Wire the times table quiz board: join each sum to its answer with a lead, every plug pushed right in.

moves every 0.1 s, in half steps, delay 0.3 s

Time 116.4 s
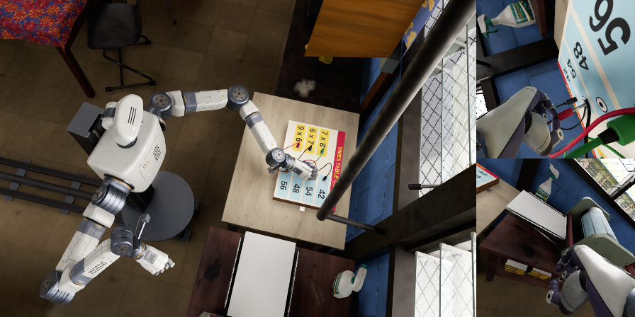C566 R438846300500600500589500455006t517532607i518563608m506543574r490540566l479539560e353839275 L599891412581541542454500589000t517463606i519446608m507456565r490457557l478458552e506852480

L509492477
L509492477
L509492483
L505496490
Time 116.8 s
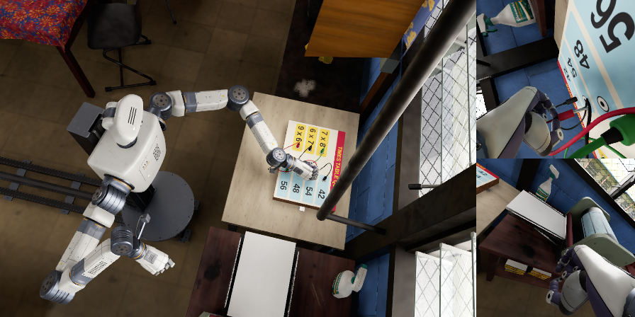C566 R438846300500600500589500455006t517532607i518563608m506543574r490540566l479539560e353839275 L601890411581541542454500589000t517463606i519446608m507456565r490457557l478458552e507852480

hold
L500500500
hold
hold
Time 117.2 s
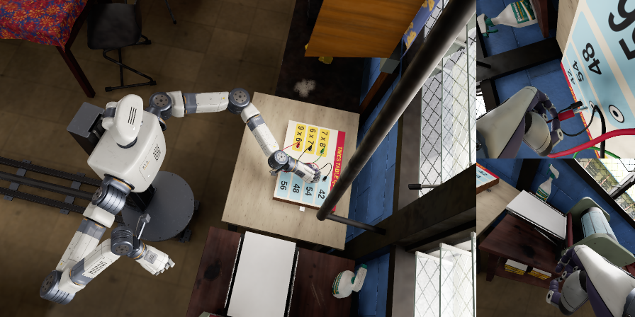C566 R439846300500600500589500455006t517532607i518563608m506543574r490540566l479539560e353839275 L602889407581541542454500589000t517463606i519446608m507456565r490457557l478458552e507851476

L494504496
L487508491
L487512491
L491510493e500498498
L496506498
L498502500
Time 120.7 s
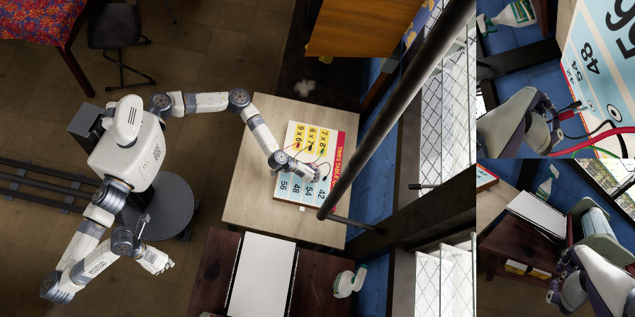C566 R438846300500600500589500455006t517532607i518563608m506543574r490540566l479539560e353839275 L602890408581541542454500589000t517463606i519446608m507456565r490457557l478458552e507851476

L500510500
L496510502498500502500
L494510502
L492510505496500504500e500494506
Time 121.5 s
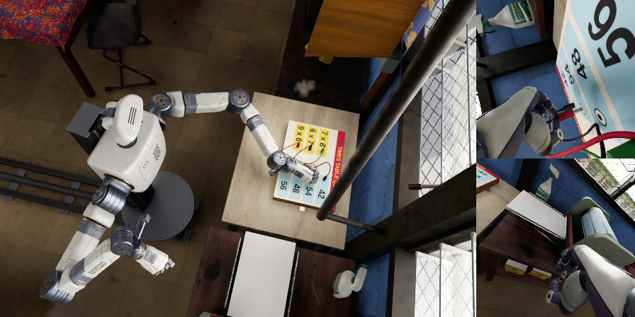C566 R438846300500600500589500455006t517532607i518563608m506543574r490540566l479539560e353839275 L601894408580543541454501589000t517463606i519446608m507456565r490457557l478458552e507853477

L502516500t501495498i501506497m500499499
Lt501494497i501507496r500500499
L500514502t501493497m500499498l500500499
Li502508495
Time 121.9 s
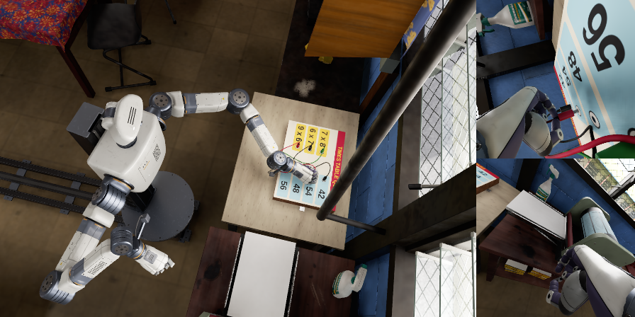C566 R438846300500600500589500455006t517532607i518563608m506543574r490540566l479539560e353839275 L600896408580545540454501589000t517463606i519446608m507456565r490457557l478458552e507853477

Lt501492496
hold
L500518502
L500526502
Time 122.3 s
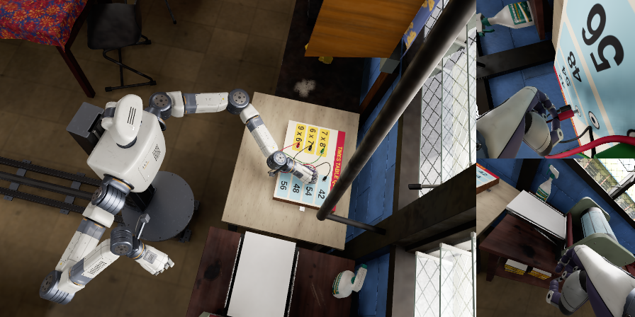C566 R438846300500600500589500455006t517532607i518563608m506543574r490540566l479539560e353839275 L601896408580545540454501589000t517463606i519446608m507455563r490457556l478458551e507853477

L500534502
L500534500
L498528500
L500528500
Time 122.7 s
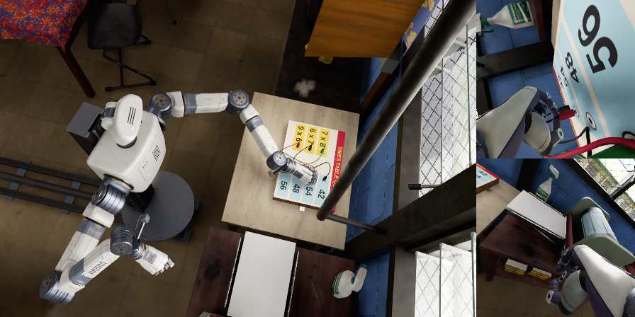C566 R438846300500600500589500455006t517532607i518563608m506543574r490540566l479539560e353839275 L601898408580545540454501589000t518463606i521446608m507455563r490457556l478458551e507854477

hold
L500526500
L500518500
L500508500
L500504500
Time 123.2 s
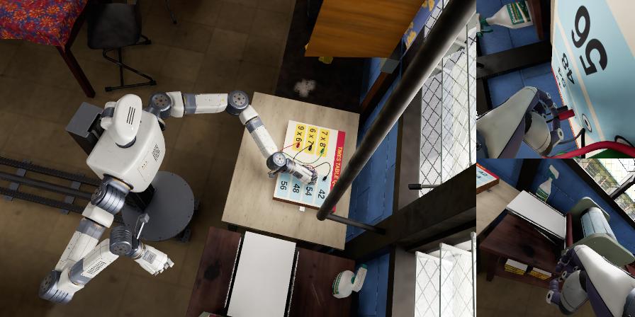C566 R438846300500600500589500455006t517532607i518563608m506543574r490540566l479539560e353839275 L601899408580545540454502589000t518463606i521447608m507455563r490457556l478458551e507855476

hold
hold
hold
L500504500t500495497i500507496m500500501l500500501
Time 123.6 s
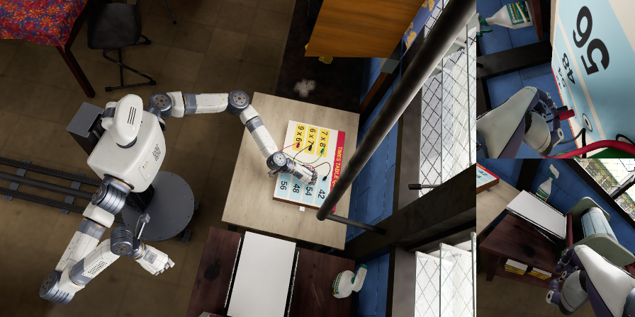C566 R438846300500600500589500455006t517532607i518563608m506543574r490540566l479539560e353839275 L601899408579546540454501589000t518463606i521447608m507455563r490457556l478458551e507855477

Lt500503501i499497499m500501505r500500503l501502502
Lt499512501i498485500m500502508r500501504l500501504
L500502500t498517501i498482500m499500506r500502508l501502505
Lt498515500i496482500m499500506
Lt499508500i497491500m500500504l500500502
Lr500500502l500500502
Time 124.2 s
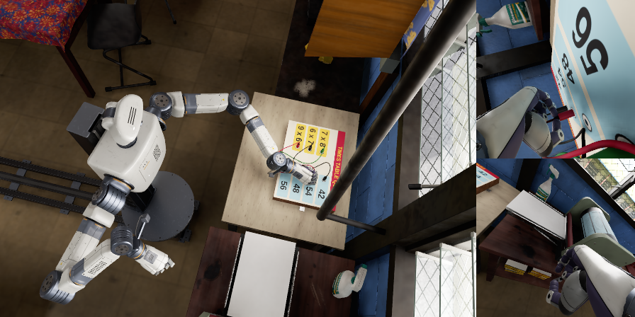C566 R438846300500600500589500455006t517532607i518563608m506543574r490540566l479539560e353839275 L600899408579546540454501589000t518464606i520445607m507456566r490458558l478460552e507855477

hold
hold
L500498500l501500502
hold
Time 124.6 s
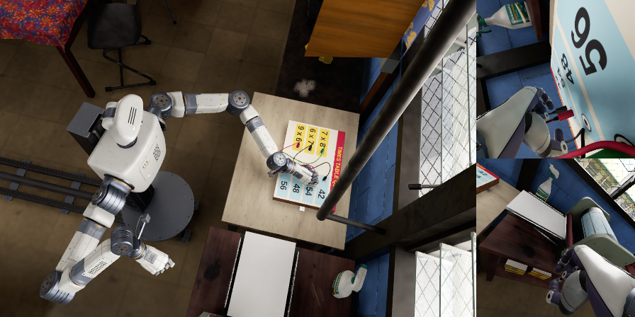C566 R438846300500600500589500455006t517532607i518563608m506543574r490540566l479539560e353839275 L600899408579546540454500589025t516481607i516425608m506456574r490459565l478461558e507855476

L500496500
L498494500
L492490497498498502500
L485484493496496502500
L479474487492492505500
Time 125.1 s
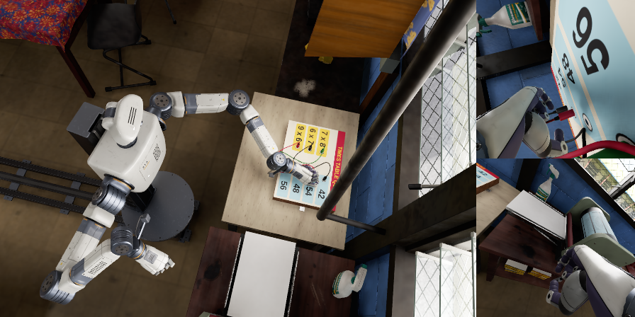C566 R439846300500600500589500455006t517532607i518563608m506543574r490540566l479539560e353839275 L600899408579546540454500589025t516481607i516425608m507456574r490459566l479461560e507855477

L475466486490488507500
L469456482487484509500
L467448482481480511500e505478492
L467442484477478512500e506470494
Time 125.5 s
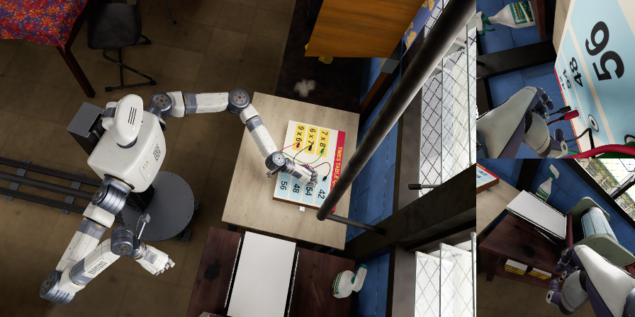C566 R439846300500600500589500455006t517532607i518563608m506543574r490540566l479539560e353839275 L598896407577548541452502588025t516481607i516425608m507456574r490459566l479461560e507853477

L465444490477476514500e504476496
L462448501475474514500e502482502
L459456515475472516500
L454464533475472514500
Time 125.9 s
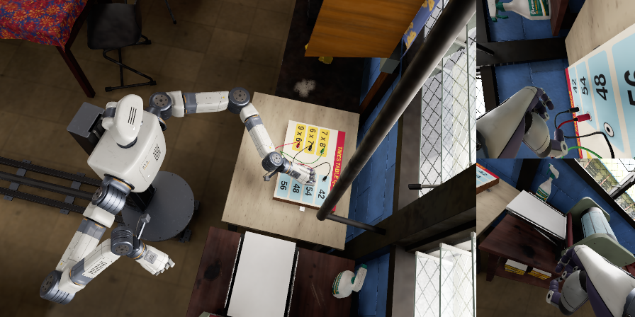C566 R439846300500600500589500455006t517532607i518563608m506543574r490540566l479539560e353839275 L591886404568558544441509580025t516481607i516425608m507456574r490459566l479461560e508849476

L451474543475474514500
L447478550475474514500
L447480552475474516500
L447482552477474516500
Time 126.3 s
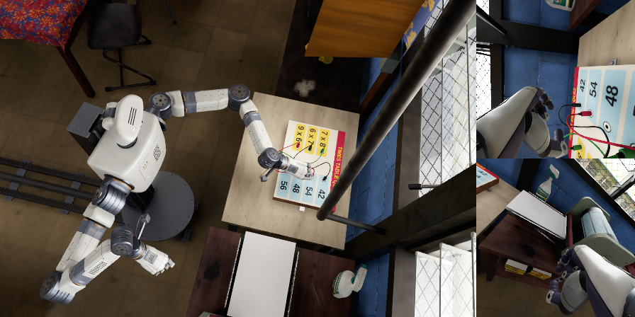C566 R439846300500600500589500455006t517532607i518563608m506543574r490540566l479539560e354839275 L582878406554572544426515566025t516481607i516425608m507456574r490459566l479461560e508846479

L447480554475472516500e483492547
L447480554475472516500e481492547
L448478556475474516500e479492548
L445482554475474516500e477494548
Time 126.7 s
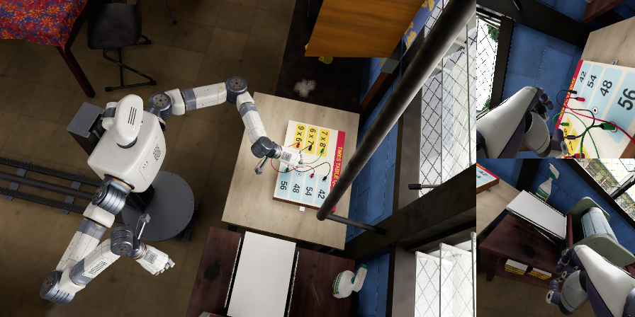C566 R439846300500600500589500455006t517532607i518563608m506543574r490540566l479539560e353839275 L571874416539584538415517549025t516481607i516425608m507456574r490459566l479461560e505846488

L447482554475474516500e473494552
L447480554475474514500e471494550
L448482556475474514500e467494552
L446482556475472516500e465492552
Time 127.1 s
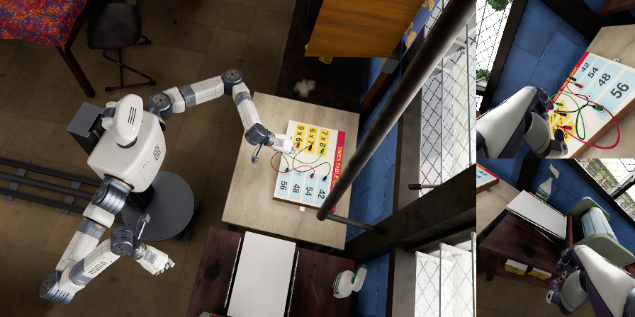C566 R438847300500600500589500455006t517532607i518563608m506543574r490540566l479539560e353839275 L560870427523593528406515529025t516481607i516425608m507456574r490459566l479461560e500845499

L447482554477474516500
L451482549479476513500
L461488541483482511500
L470490530485486509500
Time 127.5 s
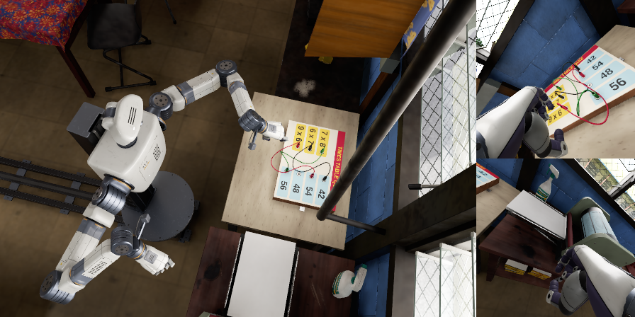C566 R438847300500600500589500455006t517532607i518563608m506543574r490540566l479539560e353839275 L549867437510598514401509509025t516481607i516425608m507456574r490459566l479461560e494844509

L481494519490490507500
L491498509
hold
hold
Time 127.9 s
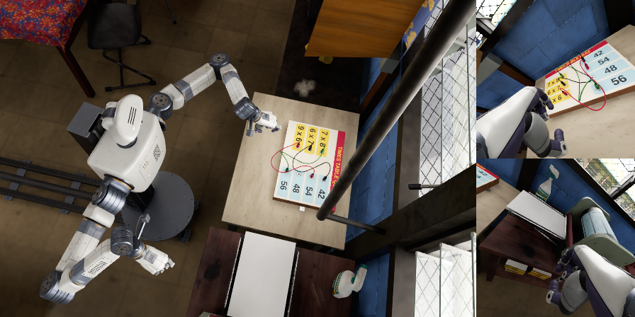C566 R438846300500600500589500455006t517532607i518563608m506543574r490540566l479539560e353839275 L540864445502600501400502494025t516481607i516425608m507456574r490459566l479461560e487842518

hold
hold
hold
hold
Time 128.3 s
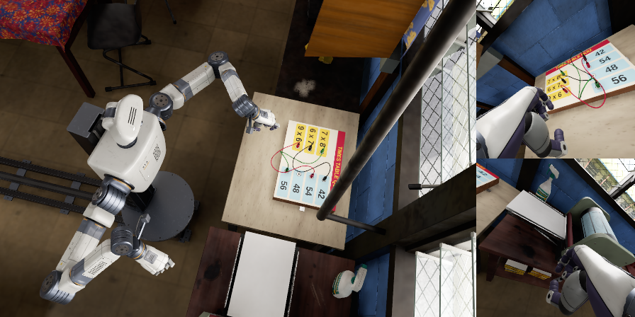C566 R439846300500600500589500455006t517532607i518563608m506543574r490540566l479539560e353839275 L538864446500600500400500492025t516481607i516425608m507456574r490459566l479461560e486842519

hold
hold
hold
hold
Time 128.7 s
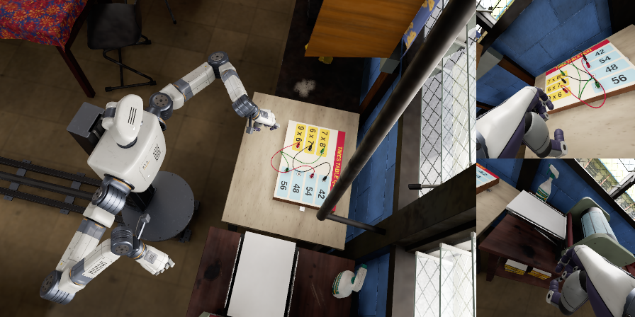C566 R439846300500600500589500455006t517532607i518563608m506543574r490540566l479539560e353839275 L539864446500600500400500492025t516481607i516425608m507456574r490459566l479461560e486842519

hold
hold
hold
hold
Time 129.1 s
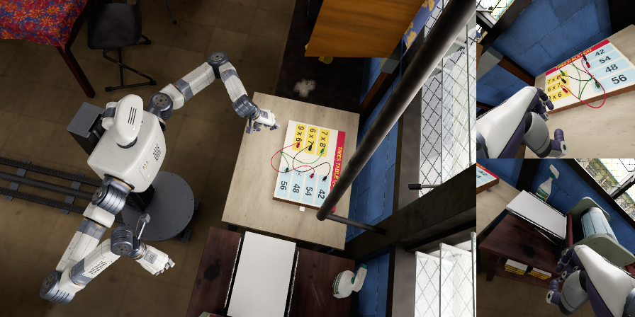C566 R439846300500600500589500455006t517532607i518563608m506543574r490540566l479539560e353839275 L539864446500600500400500492025t516481607i516425608m507456574r490459566l479461560e486842519

done
